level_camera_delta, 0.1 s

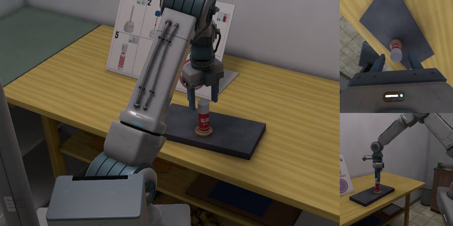R 54 855 1284, 1 100 0, 87 -1 49, 65. Base. Camera 993, -3 57 82, 100 5 0

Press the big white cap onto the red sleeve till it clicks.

R500460500500500500500 B500500500
